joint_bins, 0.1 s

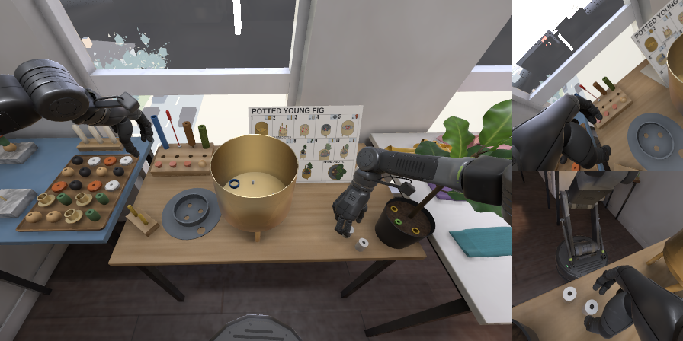R joints 85 38 -119 69 123 -75 -105, 426 -279 68, -7 -27 -96, -64 75 -17, 45, tips 15 17 124, 23 77 125, 6 77 125, -10 40 66, -22 39 60. L joints 119 68 -115 111 74 -61 48, 490 322 322, -1 0 -100, -100 1 1, 46, tips 15 -17 124, 24 -77 126, 7 -77 126, -10 -40 66, -22 -39 59. Torso joints 313. Base. Head 3 46. Camera 86 5 683, 67 4 -74, 5 -100 0

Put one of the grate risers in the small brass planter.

128 128 128 128 128 128 128 121 128 128 128 128 128 128 128 128 128 128 128 128 128 128 128 128 128 128 128 128 128 128 120 128 128 128 128 128 128 128 128 128 128 128 128 128 128 128 128 128 128 128 128 128
